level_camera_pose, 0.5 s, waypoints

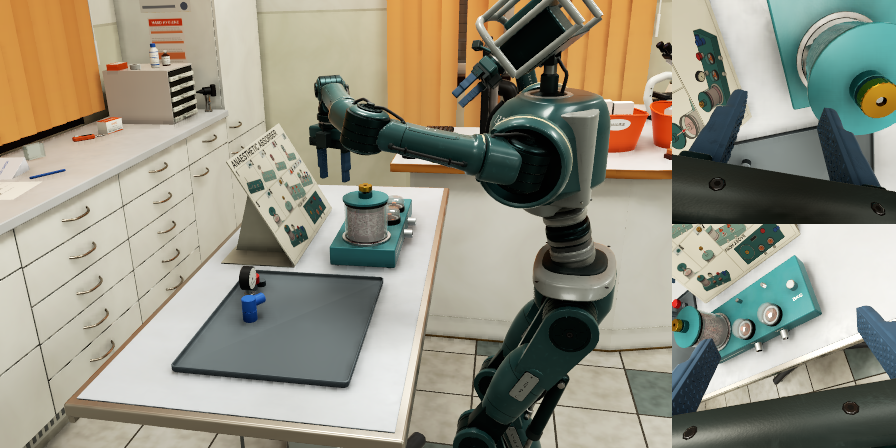R 332 326 1811, -74 67 -4, 31 39 87, 110. L -21 452 1530, 1 100 0, 78 -1 -62, 58. Base. Camera 659, -1 35 93, 100 4 0
R583582703426567496531539587110 L495613633501600500578499438058 B500500500

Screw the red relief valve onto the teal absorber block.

L464629601501600499596499473058
